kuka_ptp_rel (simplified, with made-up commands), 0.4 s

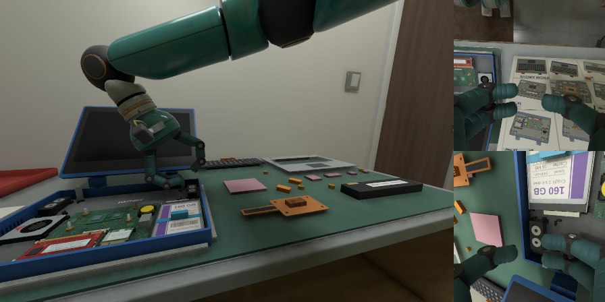R joints 123 20 -94 71 95 -105 -16, 509 -23 51, 1 -52 -86, 0 86 -52, 24, tips 0 -21 130, 12 20 131, -12 21 131. L joints 108 104 -52 119 118 -108 -42, 371 342 248, 0 1 -100, 1 100 1, 24, tips 0 22 129, 12 -20 131, -12 -20 130. Torso joints 400. Base. Camera 188 -24 163, 95 -25 -18, -25 -97 0

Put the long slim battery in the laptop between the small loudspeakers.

R: PTP_REL {A1 1.37, A2 0.35, A3 -1.03, A4 1.19, A5 1.78, A6 0.53, A7 0.69}
R: GRIP(24.2)
L: PTP_REL {A1 -0.11, A2 0.06, A3 -0.06, A4 0.05, A5 -0.03, A6 0.12, A7 -0.07}
L: GRIP(24.3)
SET_base({forward 0.0, left 0.3, turn_left -0.02})
